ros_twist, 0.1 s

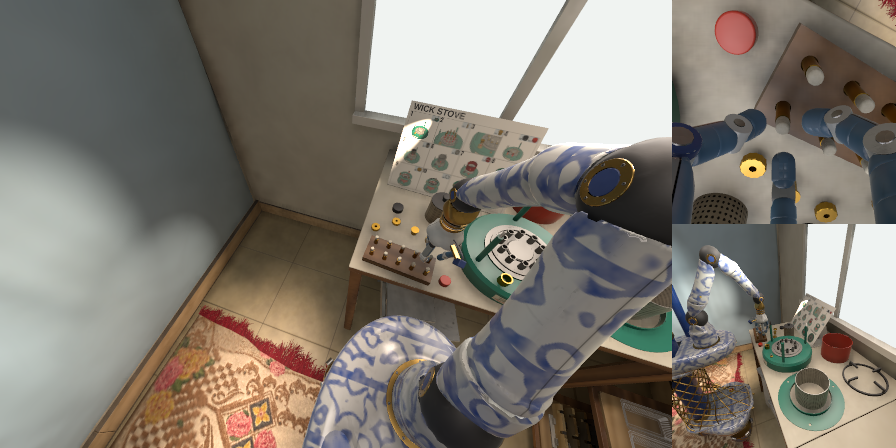R 422 17 871, 0 0 -100, 12 99 0, 30, tips 0 -23 147, 20 11 147, -20 11 147. Base. Camera -5 173 1519, 55 18 -81, 32 -95 0

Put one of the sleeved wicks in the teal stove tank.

twist: {linear: {x: 0.001, y: -0.007, z: -0.060}, angular: {x: 0.00, y: 0.00, z: 0.00}}
gripper: {position: 0.021}
thumb: {thumb_x: 0.000, thumb_y: 0.015, thumb_z: 0.000}
index: {index_x: 0.000, index_y: 0.000, index_z: 0.000}
middle: {middle_x: 0.000, middle_y: 0.000, middle_z: 0.000}
cmd_vel: {linear: {x: 0.000, y: 0.000}, angular: {z: 0.00}}
